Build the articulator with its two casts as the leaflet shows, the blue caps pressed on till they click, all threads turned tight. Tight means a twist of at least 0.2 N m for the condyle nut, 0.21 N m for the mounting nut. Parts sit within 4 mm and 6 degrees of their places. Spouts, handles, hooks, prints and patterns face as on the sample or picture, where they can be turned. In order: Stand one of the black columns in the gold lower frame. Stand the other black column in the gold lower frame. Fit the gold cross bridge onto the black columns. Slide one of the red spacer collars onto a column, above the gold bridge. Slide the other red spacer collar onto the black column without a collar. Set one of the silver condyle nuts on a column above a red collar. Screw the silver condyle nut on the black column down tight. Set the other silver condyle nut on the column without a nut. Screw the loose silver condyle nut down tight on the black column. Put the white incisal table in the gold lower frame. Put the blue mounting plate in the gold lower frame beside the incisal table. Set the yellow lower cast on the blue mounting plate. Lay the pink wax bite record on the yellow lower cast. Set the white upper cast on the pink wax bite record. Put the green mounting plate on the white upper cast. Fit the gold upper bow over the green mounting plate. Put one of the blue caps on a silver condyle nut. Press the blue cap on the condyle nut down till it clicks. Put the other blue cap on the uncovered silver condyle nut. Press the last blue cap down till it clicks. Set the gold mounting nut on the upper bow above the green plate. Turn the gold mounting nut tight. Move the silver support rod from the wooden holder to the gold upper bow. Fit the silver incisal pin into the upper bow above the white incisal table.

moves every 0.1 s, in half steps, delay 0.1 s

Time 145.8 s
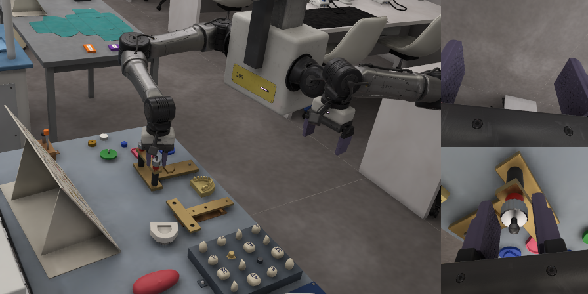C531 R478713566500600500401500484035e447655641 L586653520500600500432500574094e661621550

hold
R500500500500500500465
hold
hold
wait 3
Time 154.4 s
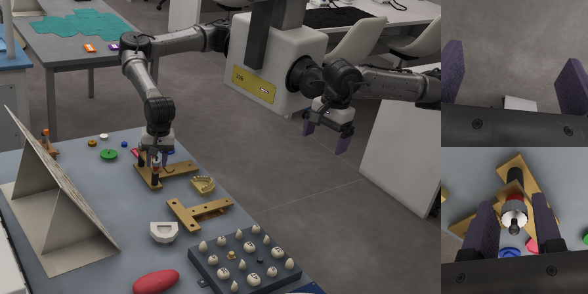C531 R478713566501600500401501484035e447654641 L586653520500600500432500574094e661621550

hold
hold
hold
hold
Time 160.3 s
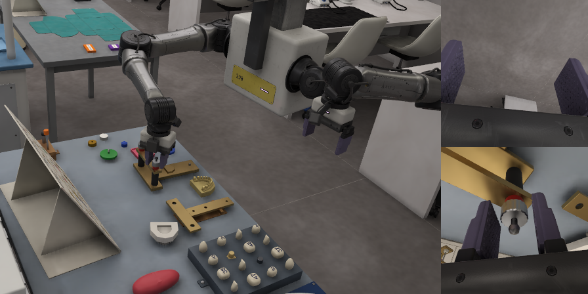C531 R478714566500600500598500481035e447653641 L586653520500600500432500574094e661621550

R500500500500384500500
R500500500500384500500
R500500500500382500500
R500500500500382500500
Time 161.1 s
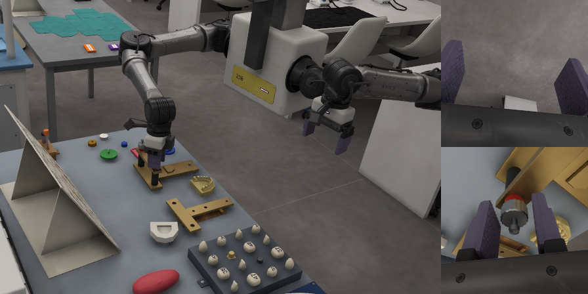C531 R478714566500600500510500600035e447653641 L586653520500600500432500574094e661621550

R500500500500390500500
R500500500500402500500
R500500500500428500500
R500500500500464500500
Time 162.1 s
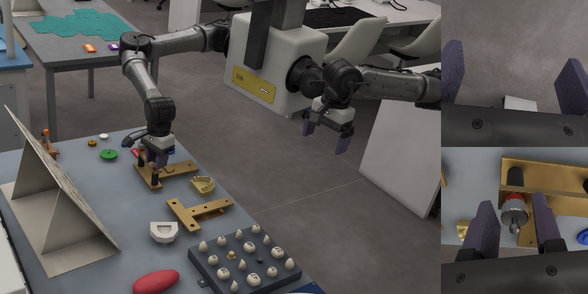C531 R478713566500600500425500566035e447654641 L586653520500600500432500574094e661621550

hold
hold
R500500500
hold
R500500500500518500500
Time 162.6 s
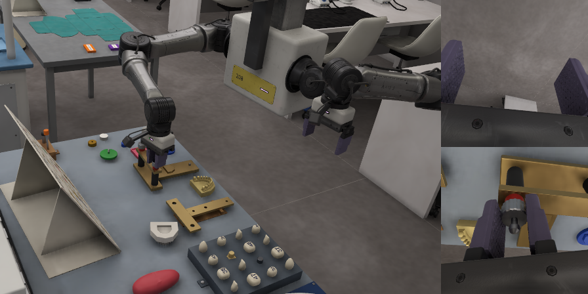C531 R478713566500600500425500567024e447654641 L586653520500600500432500574094e661621550

R500500500500548500500
R500500500500578500500
R500500500500598500500
R500500500500608500500
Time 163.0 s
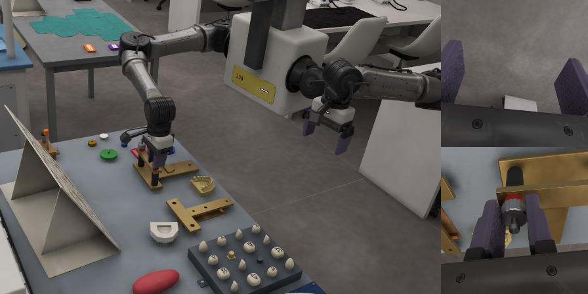C531 R478713566500600500449500586024e447654641 L586653520500600500432500574094e661621550

R500500500500610500500
R500500500500610500500e500492500
R500500500500610500500
R500500500500612500500
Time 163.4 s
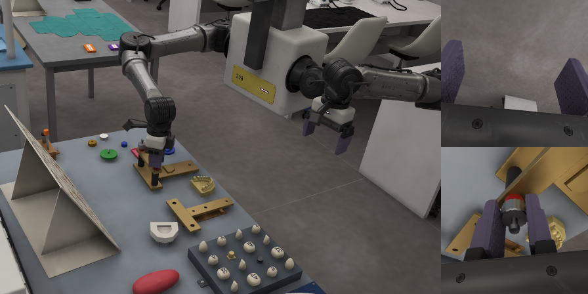C531 R478714566500600500523500597024e447654641 L586653520500600500432500574094e661621550

R500500500500612500500
R500500500500612500500
R500500500500610500500
R500500500500610500500
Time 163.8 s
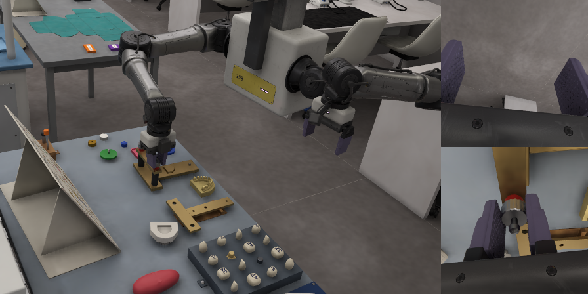C531 R478714566500600500585500552024e447653641 L586653520500600500432500574094e661621550

R500500500500610500500
R500500502500612500500
R500500502500612498500e498492500
R500500500500610498500
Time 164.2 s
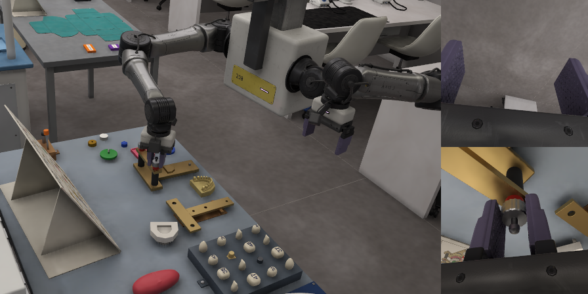C531 R478714566499600500597501476024e447653641 L586653520500600500432500574094e661621550

R500500500500610500500
R500500500500606500500
R500500500500596498500
R500500500500568498500
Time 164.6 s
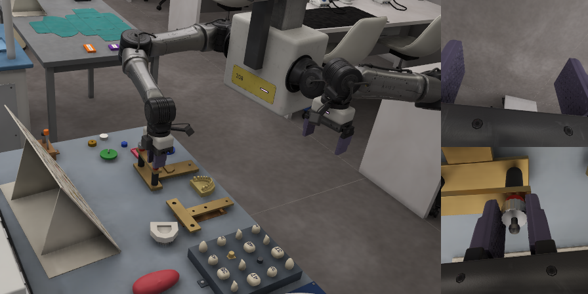C531 R478714566500600500553500415024e448652640 L586653520500600500432500574094e661621550

R500500500500534500500
hold
hold
R500500500500504500511
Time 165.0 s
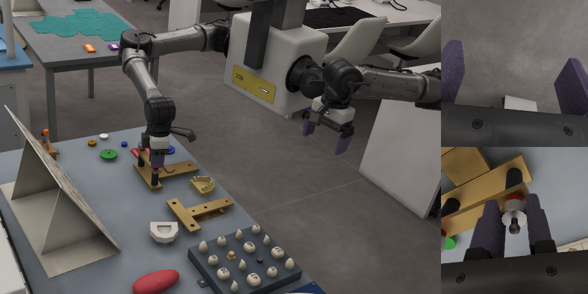C531 R478714566500600500526500403024e447652640 L586653520500600500432500574094e661621550

hold
hold
hold
hold
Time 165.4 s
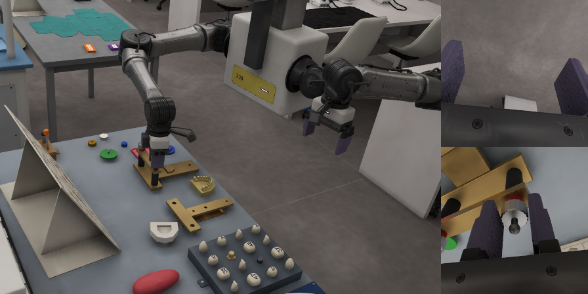C531 R478714566500600500525500403033e447652640 L586653520500600500432500574094e661621550

hold
R500496500
R500476500
R498454502500498500515
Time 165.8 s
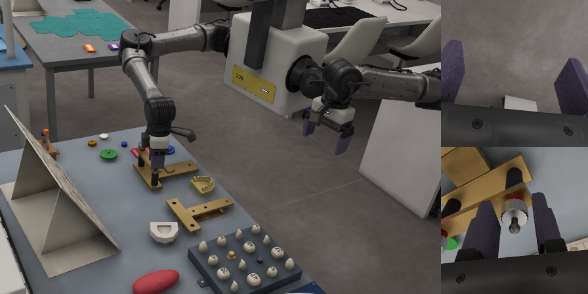C531 R478713566500600500524500403035e447652640 L586653520500600500432500574094e661621550

R486440514500490500500
R473442533500480500500
R453458557500470500500
R438478576500464500500
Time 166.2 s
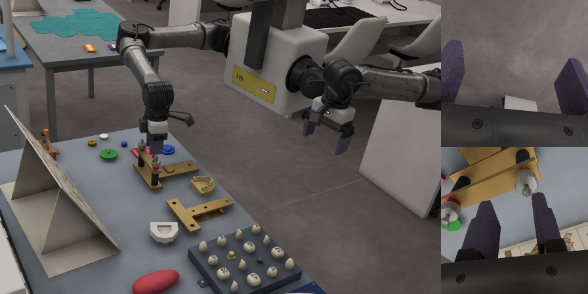C531 R472701572500600500536500407035e442645648 L586653520500600500432500574094e661621550

R430496586500462500500
R428506586502462500500
R428514586502462500500
R430518586500462500500e466504591
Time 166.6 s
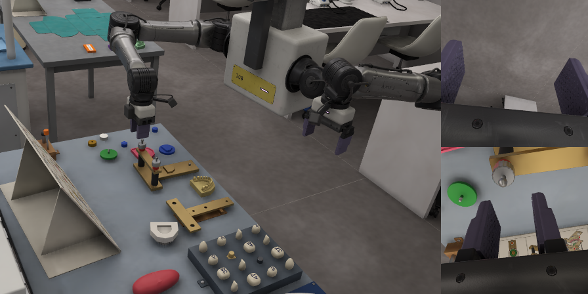C531 R460701588500600500557500418040e434645662 L586653520500600500432500574094e661621550

R430524586500462500500
R430528584500462500500
R432532582502462500500
R432536582502462500500
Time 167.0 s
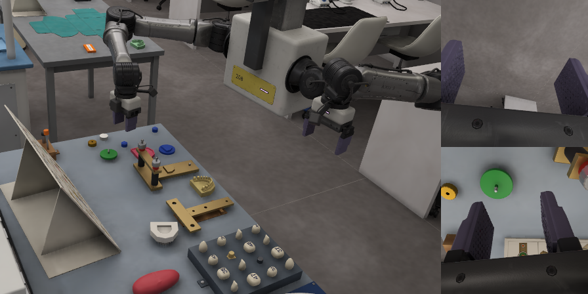C531 R443707607500600500580500439050e427648686 L586653520500600500432500574094e661621550

R434540582500462500500
R434546580500462500500
R440556573500462500500e500518570
R446562563500464502500
